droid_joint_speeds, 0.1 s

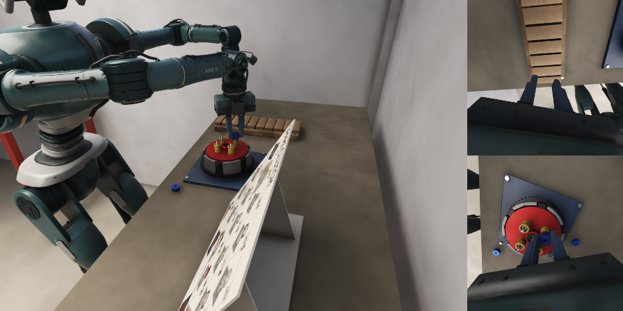R joints 94 -13 -99 54 99 -84 -55, 487 122 117, 0 0 -100, 86 51 0, 23. L joints 81 79 -78 110 90 -94 13, 395 394 138, 0 0 -100, -31 -95 0, 30. Torso joints 418. Base. Camera 723 -650 531, -26 81 -52, 96 28 -3

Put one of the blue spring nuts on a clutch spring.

[-0.02, -0.01, 0.02, -0.03, -0.04, -0.02, 1.73, 1.00, 0.00, -0.01, 0.00, -0.01, 0.00, 0.00, 0.00, 0.73, 0.000, 0.000, 0.000, 0.00]
